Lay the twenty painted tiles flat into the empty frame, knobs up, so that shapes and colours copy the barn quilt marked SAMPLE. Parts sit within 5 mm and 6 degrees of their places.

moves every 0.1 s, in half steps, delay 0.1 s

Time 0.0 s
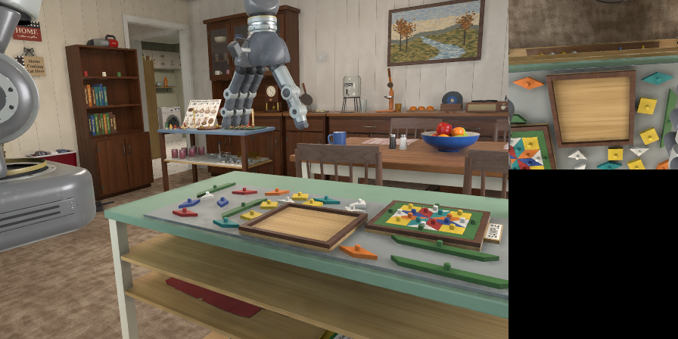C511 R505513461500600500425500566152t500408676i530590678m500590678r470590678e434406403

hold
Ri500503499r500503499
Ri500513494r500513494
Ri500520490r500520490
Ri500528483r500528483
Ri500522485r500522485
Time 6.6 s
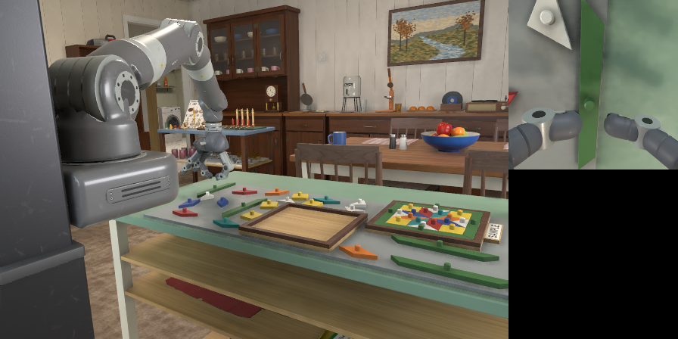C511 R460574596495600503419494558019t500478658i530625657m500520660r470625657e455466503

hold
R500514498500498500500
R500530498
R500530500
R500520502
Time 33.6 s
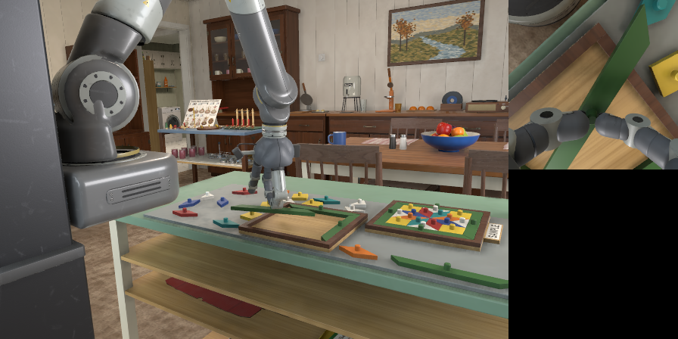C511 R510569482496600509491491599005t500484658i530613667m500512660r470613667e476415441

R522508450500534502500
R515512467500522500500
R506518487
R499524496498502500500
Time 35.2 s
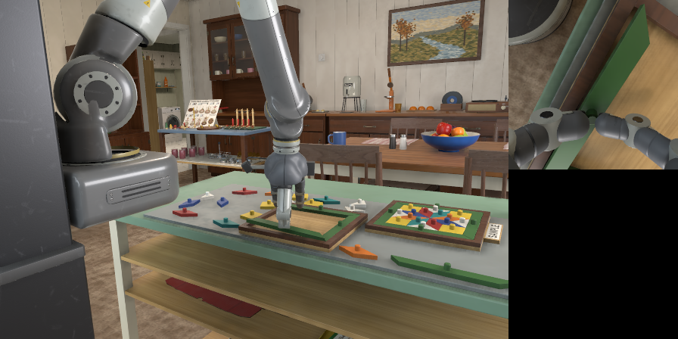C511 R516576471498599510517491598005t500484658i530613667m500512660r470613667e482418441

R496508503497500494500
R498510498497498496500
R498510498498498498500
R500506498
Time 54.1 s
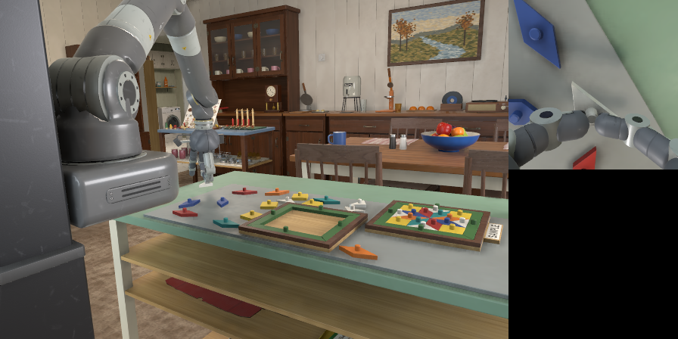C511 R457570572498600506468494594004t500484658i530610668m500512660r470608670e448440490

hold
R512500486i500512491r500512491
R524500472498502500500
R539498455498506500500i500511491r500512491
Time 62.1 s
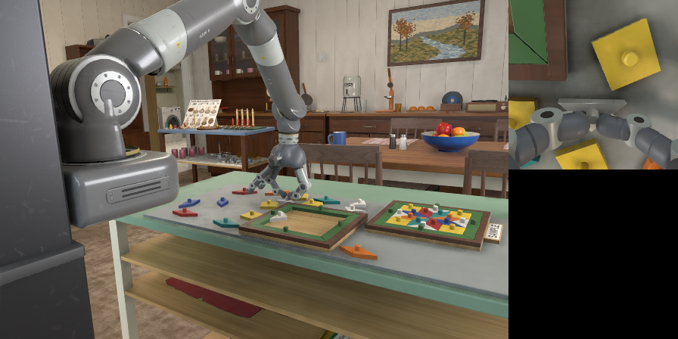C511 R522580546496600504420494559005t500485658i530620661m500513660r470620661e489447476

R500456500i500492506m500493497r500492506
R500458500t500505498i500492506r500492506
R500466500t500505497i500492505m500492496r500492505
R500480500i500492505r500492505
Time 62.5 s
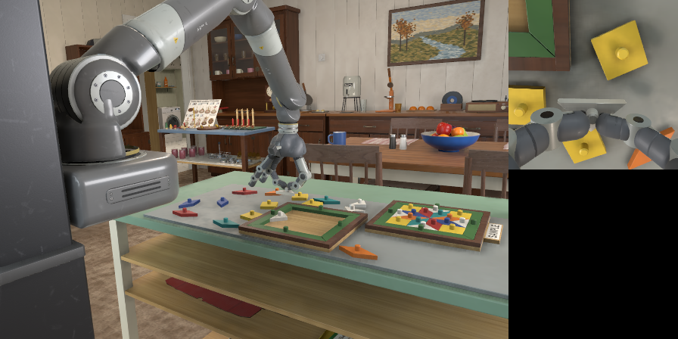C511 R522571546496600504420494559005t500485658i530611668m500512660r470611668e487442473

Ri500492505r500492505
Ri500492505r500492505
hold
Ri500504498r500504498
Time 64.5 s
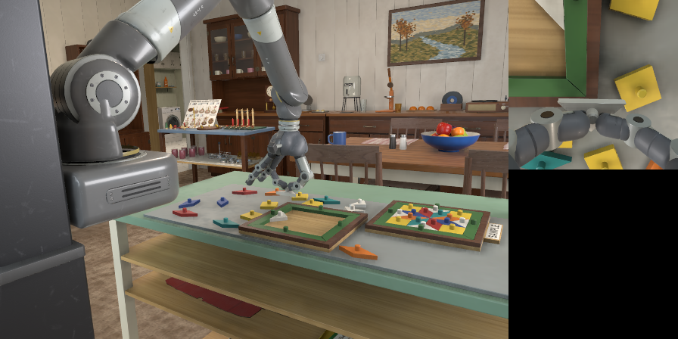C511 R521570525496600504420494559005t500485658i530623659m500512660r470618663e487431460

R496500401
R496500401
R496500401498500498500
R496500401
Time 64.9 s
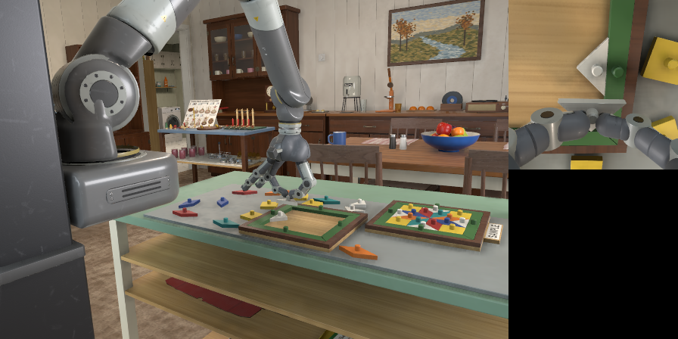C511 R520570503496600504419495559005t500485658i530626656m500512660r470620661e486423449

R496500403
R498502413
R498504425
R497508446
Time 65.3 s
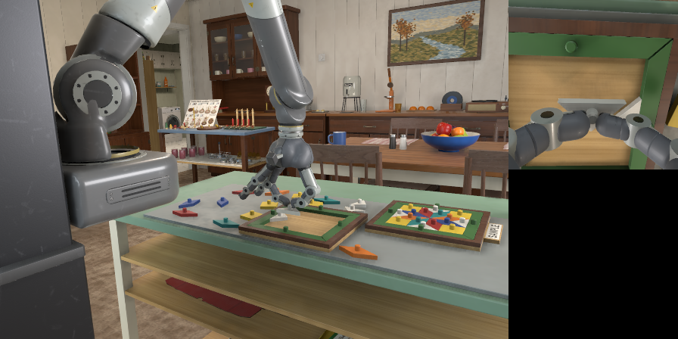C511 R519570483497600504419496559005t500485658i530626656m500512660r470620661e485419439

R498512466
R499522482
R499526496
R500516500
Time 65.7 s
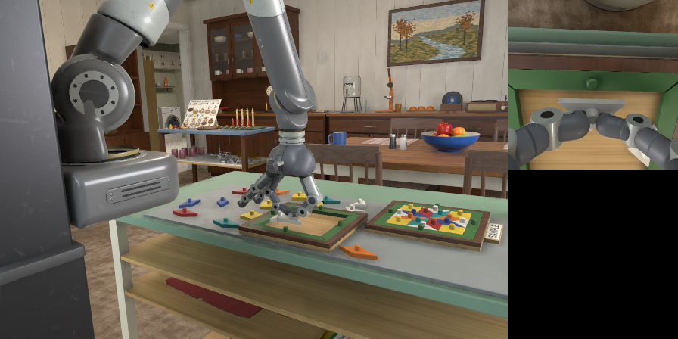C511 R519575476497600503419495559005t500485658i530626656m500512660r470620661e487420438

hold
hold
hold
R498502502502498498500
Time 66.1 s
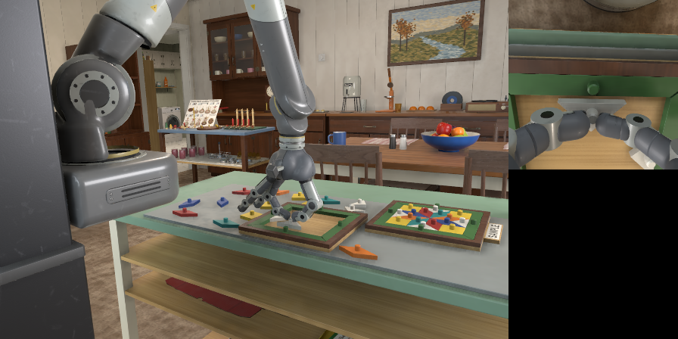C511 R519575476497600503419496559005t500485658i530626656m500512660r470620661e487420439

hold
R498506500
R500510500
R500512500
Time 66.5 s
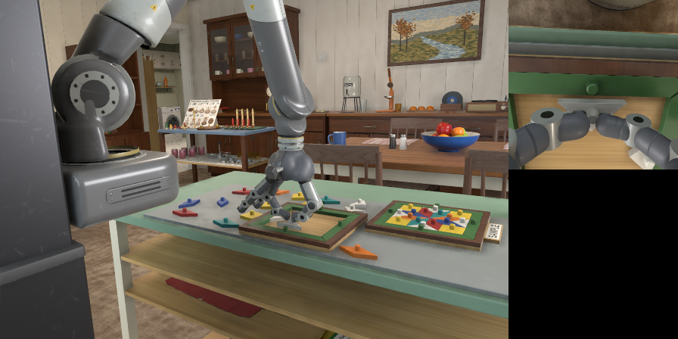C511 R519576477498600504419496558005t500485658i530626656m500512660r470620661e488421439

R498510498
R497508496
R497506496
R500504498
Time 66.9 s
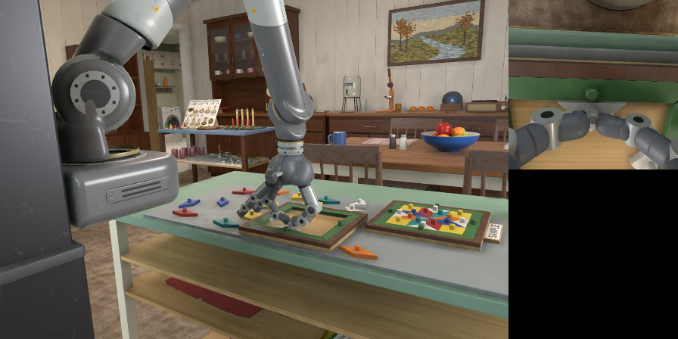C511 R518578476498600504419496558005t500485658i530626656m500512660r470620661e489422440

hold
hold
Rt500504498m500494497r500503497
Rt500501499m500498499r500501499
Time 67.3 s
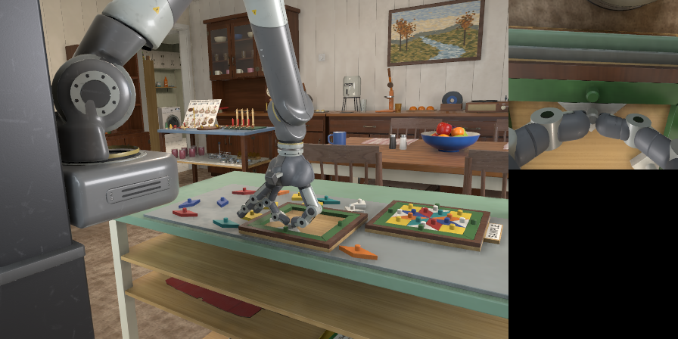C511 R518579476498600504419496558005t500485658i530626656m500512660r470619662e489422440

Rt500499500m500501500r500501500
Rt500498500m500502500r500501499
Rt500496500m500504500r500501499
Rt500494500m500507500r500502498
Ri500499500r500503497
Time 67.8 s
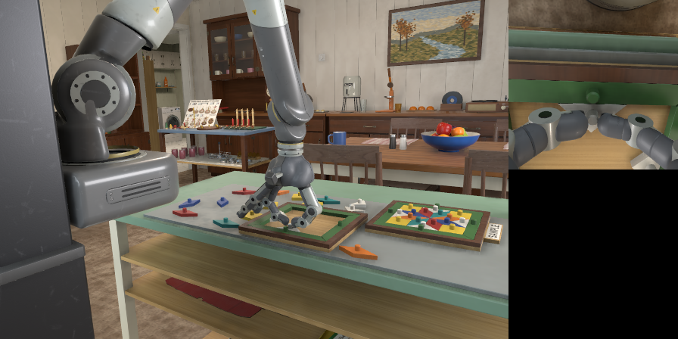C511 R518579476498600504419496558014t500480658i530626656m500517660r470620661e489422440

Ri500499501r500504497
Rr500504497
hold
hold
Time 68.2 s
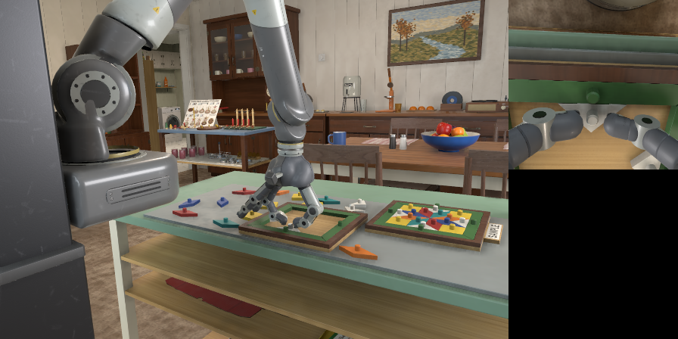C511 R518579476498600504419496558018t500478658i530625657m500520660r470624657e489422440

hold
R500496500
R500482500
R502468502r500501499
R512464512
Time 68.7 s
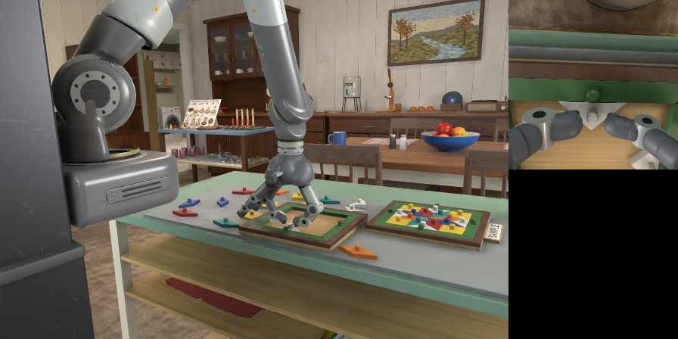C511 R518576476498600504419496558018t500478658i530625657m500520660r470624658e487420438

R529470526500500502500e494496503
R549484541e512514514
R564496554
R573500563
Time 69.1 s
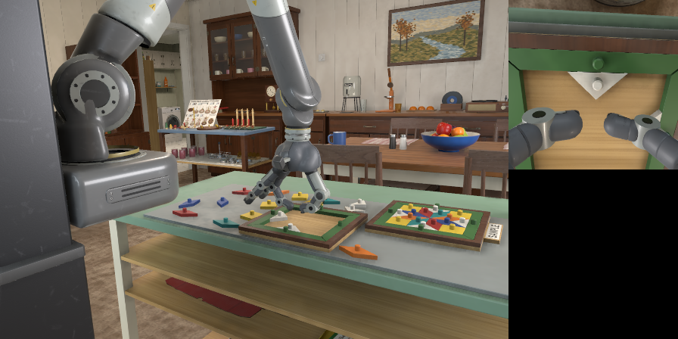C511 R526571483497600504419495558019t500478658i530625657m500520660r470623658e489422440

R580500568
R580500570500498500500
R580500570
R580504570500500500500
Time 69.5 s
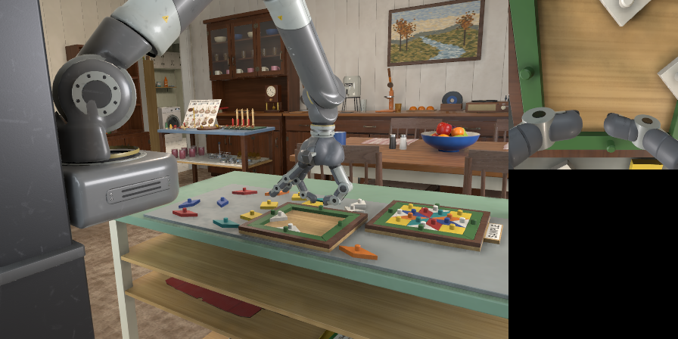C511 R544571498496600503418495557019t500478658i530625657m500520660r470623658e498433448

R578510568
R573518563502500500500
R563524553
R545524537
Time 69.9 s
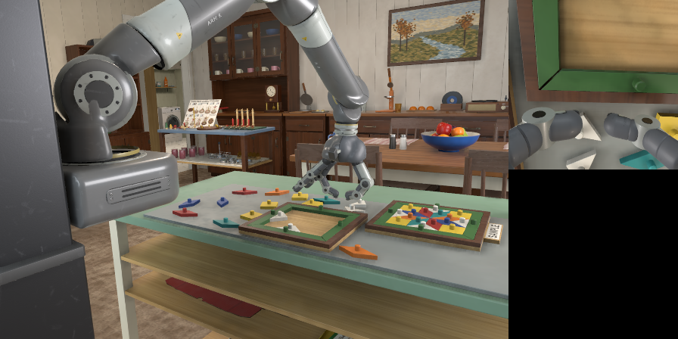C511 R561574512495600503418494558019t500478658i530625657m500520660r470623658e507449456

R528520524
R514512512500500498500
hold
hold
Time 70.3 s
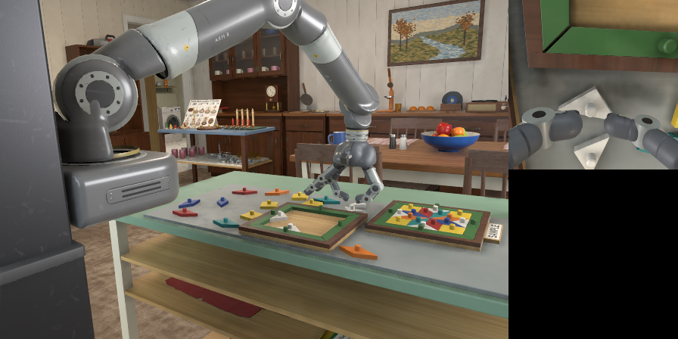C511 R566577517495600503418494557019t500478658i530625657m500520660r470623658e509455458

hold
R500512500502500500500t500505500m500495500
R500522500
R500520500t500505500m500495500
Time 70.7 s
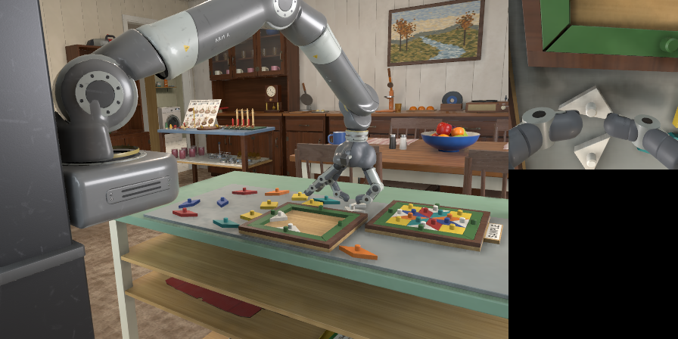C511 R566579517495600504418494557015t500480658i530625657m500518660r470623658e509456458

R500510500t500504500m500495500
Rt500503500m500495500
R500500500t500503500m500495500
Rt500499500m500499500
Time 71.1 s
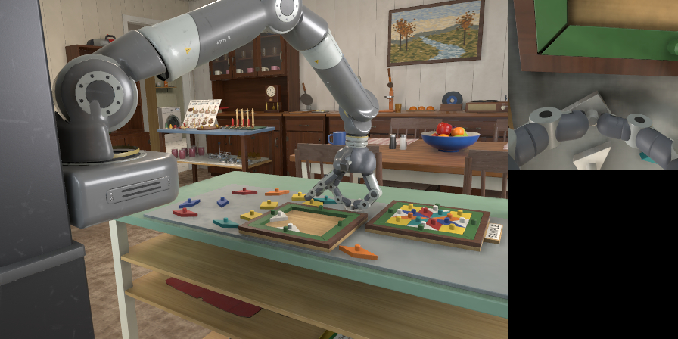C511 R566581517495600504418494557005t500484658i530625657m500513661r470623658e510457458

Rt500501499i500498501m500497498r500500499
R500492500t500502498i500495504m500495497r500497502
R500482500i500493506m500496497r500496504
R500466500t500504498i500492506m500495498r500497502
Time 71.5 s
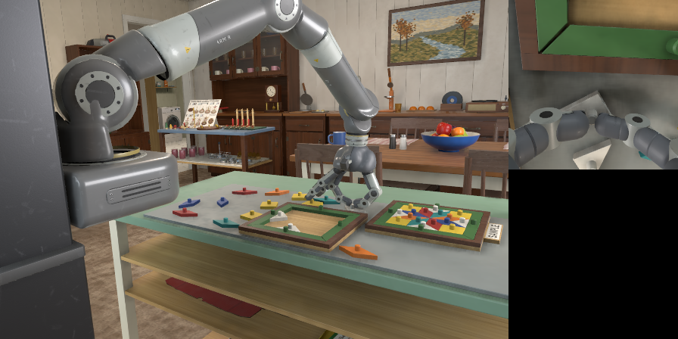C511 R566579517496600504418494557004t500484658i530620660m500512660r470617664e509455458

R500456498i500492506m500494497r500498502
R500458498i500492506m500493497r500495504
R500466500t500505497i500492505m500492496r500492506
R500482502i500492505
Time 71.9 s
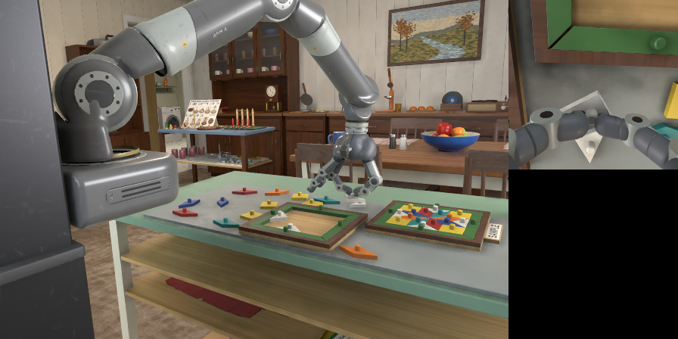C511 R566571517496600504418494557004t500484658i530611668m500511660r470613667e507450457

R500494500i500492505r500496503
Ri500492505r500498502
R500500500i500492505
Ri500505497r500502499
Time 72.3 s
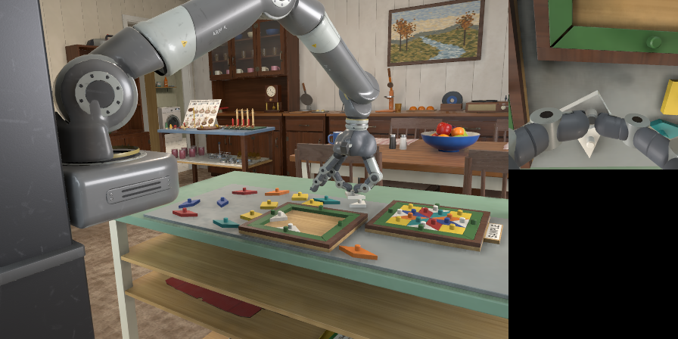C511 R566570517496600504418494557004t500484658i530601674m500511660r470608670e507450457

Ri500506497
Rr500504497
Ri500505497
Ri500505496r500503498
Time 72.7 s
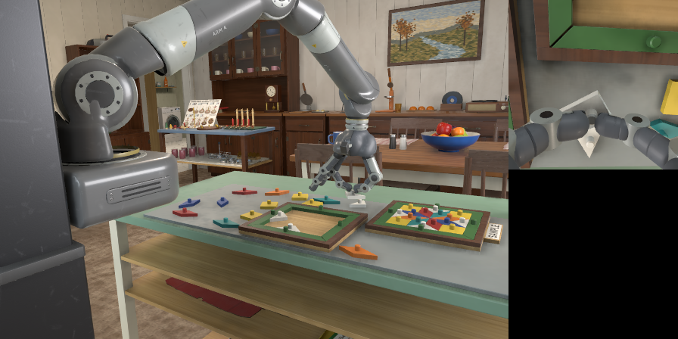C511 R566570517495600504418494557004t500484658i530608670m500511660r470611668e507450457

Ri500505496r500505496
Ri500505496
Ri500505496
hold
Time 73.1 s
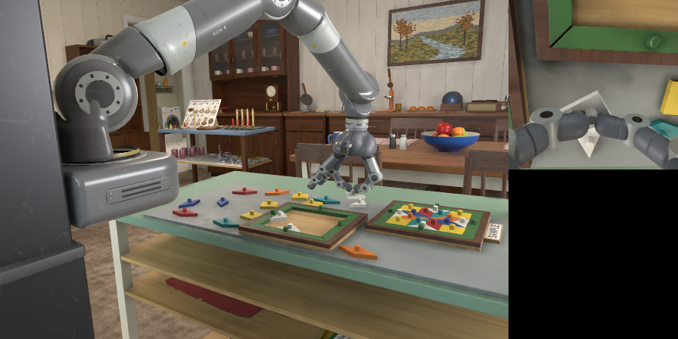C511 R566570517495600504418494557004t500484658i530614666m500511660r470611668e507450457

hold
R494500489500510500500i500509493r500505496
R486500476500524500500i500508494
R476498463500538500500i500507494
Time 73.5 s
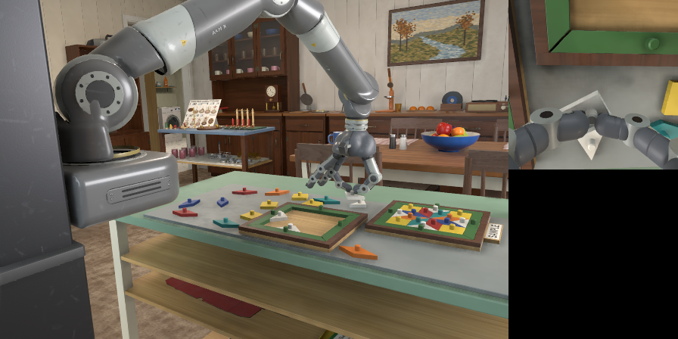C511 R565570514496600504424494564004t500484658i530621660m500511660r470611668e506448456

R470498452500550500500i500505496
R465500445500558500500
R464498439500562500500
R462498439500564500500
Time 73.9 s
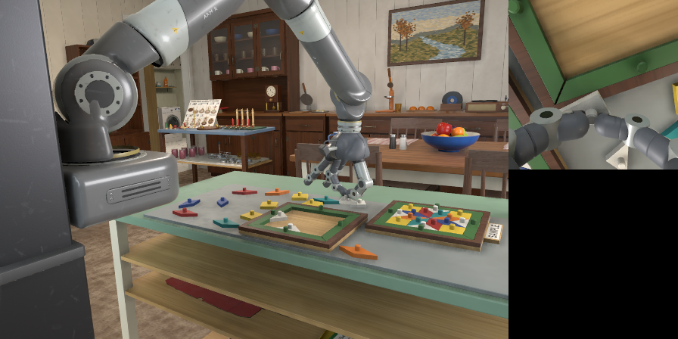C511 R558570503499600506458494590004t500484658i530626655m500511660r470611668e499437452

R462500439498564500500
R462500439498564500500
R462500441498562500500e460466502
R467502447498556500500
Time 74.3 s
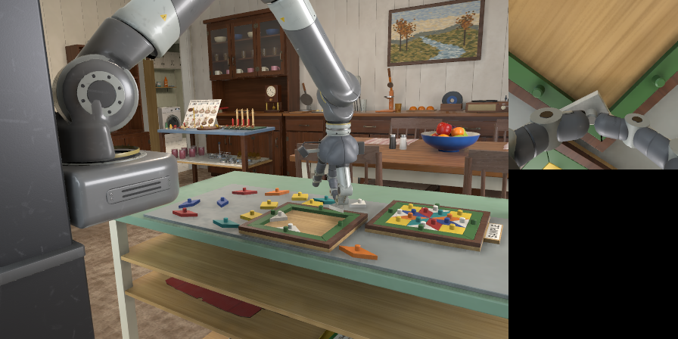C511 R549570489502600505507495600004t500484658i530626656m500511660r470611668e491428450

R473504456498548500500
R480508467498536500500
R486512478498522500500
R492520491498510502500
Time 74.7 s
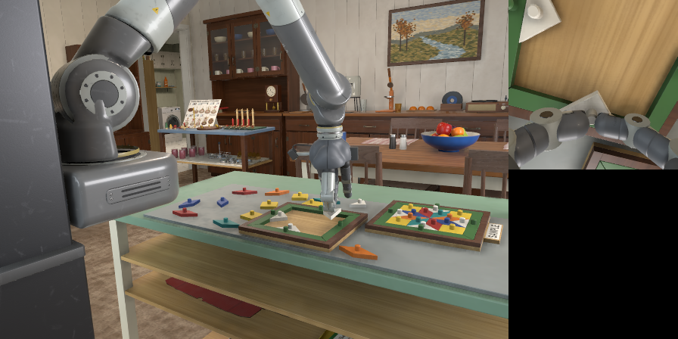C511 R544572481503600504535495594004t500484658i530626656m500511660r470611668e487425451

R498524498
R500518500500500500500
hold
hold
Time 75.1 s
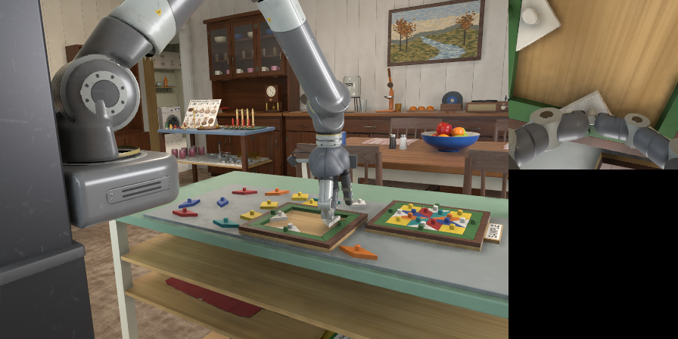C511 R544575481503600504536496593004t500484658i530626656m500511660r470611668e489427452

hold
R502500500
R502502500498500500500
R500508500
R500512500
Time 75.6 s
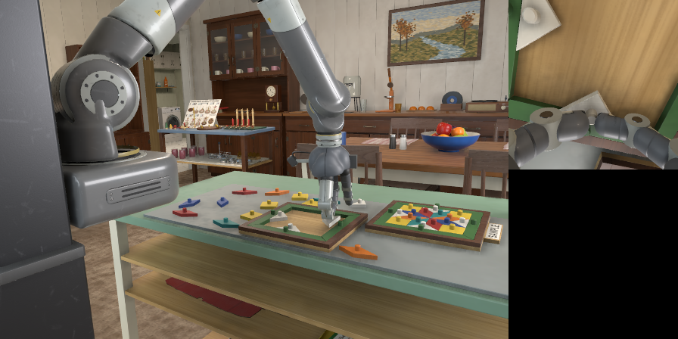C511 R544576481503600503536496593004t500484658i530626656m500511660r470611668e489428453

R502512498
R504510497
R502508500
R502506500
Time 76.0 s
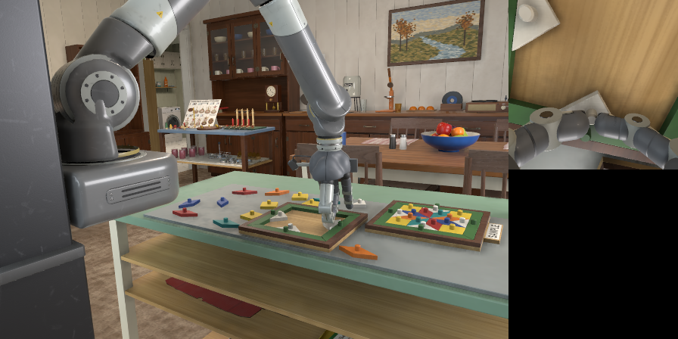C511 R545578481503600503536497593004t500484658i530626656m500511660r470611668e491429453

hold
hold
hold
Rt500503499m500496498r500503498
Rt500500501m500499500r500501500
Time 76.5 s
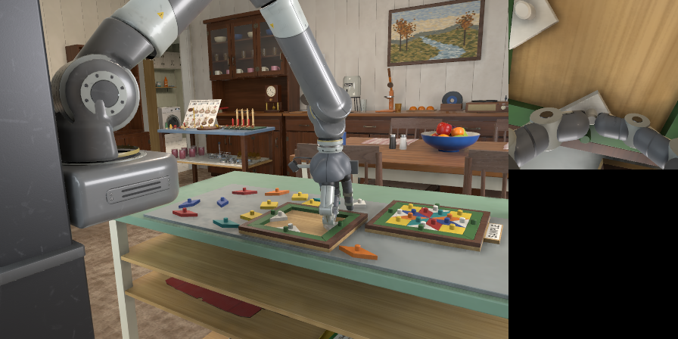C511 R545579481503600503536496593004t500484658i530626656m500511660r470611668e491429453

Rt500498500m500502500
Rt500497500m500503500
Rt500495500m500505500r500498501
Rt500495500m500507500r500506496
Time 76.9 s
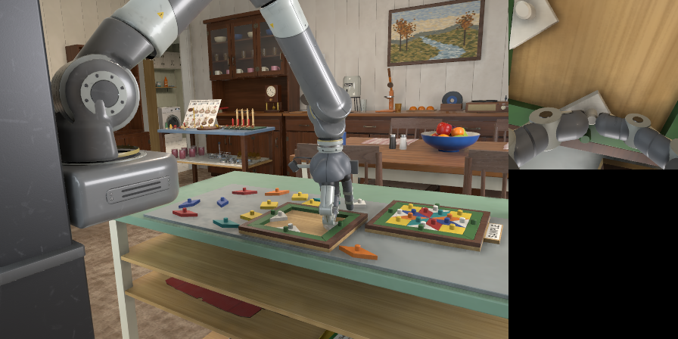C511 R545579481503600503536497593008t500482658i530626656m500513660r470611668e491429453

Ri500499501r500510492
Rr500511491
Rr500505495
Rr500509492
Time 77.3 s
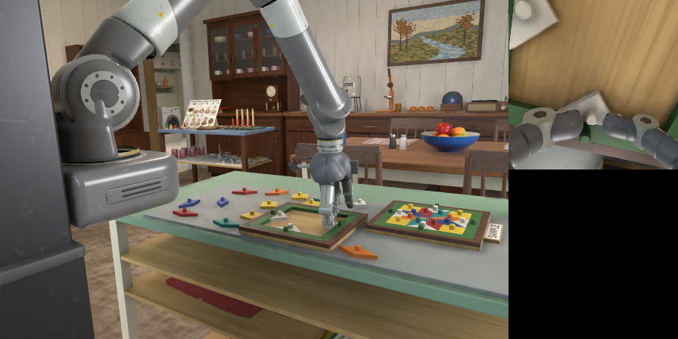C511 R545579481503600503536496593018t500478658i530625656m500519660r470617664e491429453

hold
hold
R500490500r500505496
R500474500r500505496
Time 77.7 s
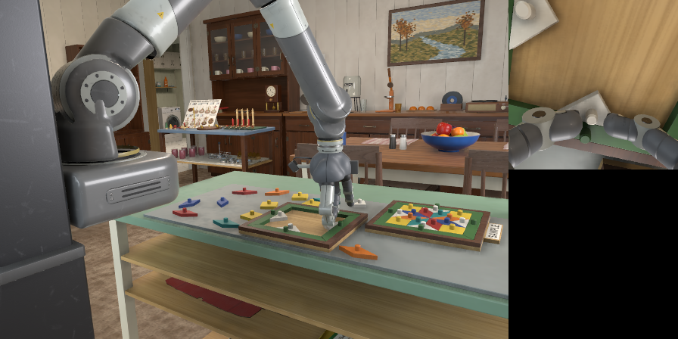C511 R545578481503600503536497593018t500478658i530625656m500520660r470622659e490429453

R503464508r500503497
R511466520r500501499
R527478540r500501499
R538490561
